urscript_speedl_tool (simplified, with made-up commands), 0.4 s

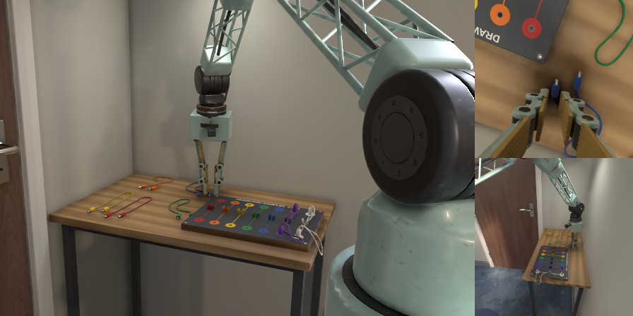R -68 458 1374, 1 100 7, -100 0 8, 20. Base. Camera 1284, 1 25 97, 100 -3 0

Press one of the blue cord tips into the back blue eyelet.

speedl(in_tool([0.000, 0.000, 0.001, 0.00, 0.00, 0.00]), a=5)
rq_move(241)
set_base([0.000, 0.000, 0.000])
